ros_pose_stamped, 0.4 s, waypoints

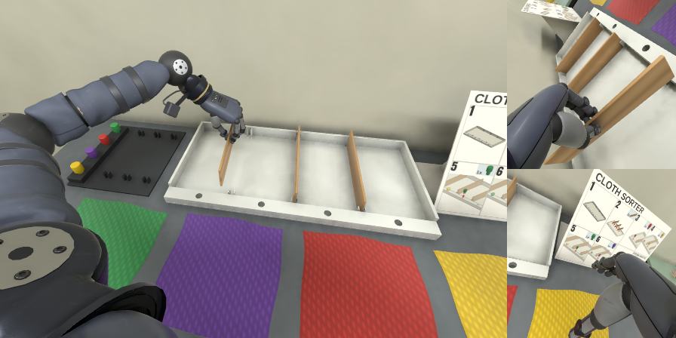R 527 -246 189, 0 0 -100, 100 0 0, 96, tips 15 -12 123, 21 106 124, 4 106 125, -13 107 122, -28 104 102. L 533 379 101, 17 7 -98, -38 92 0, 0, tips 16 -40 123, 23 -54 126, 6 -53 124, -10 -43 56, -22 -42 51. Base. Head 32 46. Camera 119 42 520, 59 37 -72, 53 -85 0
right_pose: {position: {x: 0.5271, y: -0.2462, z: 0.1889}, orientation: {x: -0.707, y: -0.707, z: 0.000, w: 0.000}}
right_gripper: {position: 0.0960}
right_thumb: {thumb_x: 0.0149, thumb_y: -0.0120, thumb_z: 0.1231}
right_index: {index_x: 0.0211, index_y: 0.1056, index_z: 0.1242}
right_middle: {middle_x: 0.0039, middle_y: 0.1063, middle_z: 0.1253}
right_ring: {ring_x: -0.0125, ring_y: 0.1067, ring_z: 0.1216}
right_little: {little_x: -0.0281, little_y: 0.1044, little_z: 0.1022}
left_pose: {position: {x: 0.5331, y: 0.3785, z: 0.1014}, orientation: {x: -0.193, y: 0.977, z: 0.019, w: 0.091}}
left_gripper: {position: 0.0000}
left_thumb: {thumb_x: 0.0158, thumb_y: -0.0396, thumb_z: 0.1235}
left_index: {index_x: 0.0232, index_y: -0.0543, index_z: 0.1256}
left_middle: {middle_x: 0.0055, middle_y: -0.0535, middle_z: 0.1245}
left_ring: {ring_x: -0.0103, ring_y: -0.0428, ring_z: 0.0560}
left_little: {little_x: -0.0220, little_y: -0.0422, little_z: 0.0510}
base: {forward: 0.0000, left: 0.0000, turn_left: 0.000}
head: {pan: 0.557, tilt: 0.802}

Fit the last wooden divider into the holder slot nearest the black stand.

right_pose: {position: {x: 0.5268, y: -0.2461, z: 0.1886}, orientation: {x: -0.707, y: -0.707, z: 0.000, w: 0.000}}
left_pose: {position: {x: 0.5454, y: 0.3522, z: 0.0958}, orientation: {x: -0.193, y: 0.977, z: 0.018, w: 0.092}}
left_thumb: {thumb_x: 0.0199, thumb_y: -0.0786, thumb_z: 0.1004}
left_index: {index_x: 0.0184, index_y: -0.0306, index_z: 0.1133}
left_middle: {middle_x: 0.0046, middle_y: -0.0349, middle_z: 0.1126}
left_ring: {ring_x: -0.0106, ring_y: -0.0423, ring_z: 0.0559}
left_little: {little_x: -0.0214, little_y: -0.0414, little_z: 0.0516}
head: {pan: 0.555, tilt: 0.802}
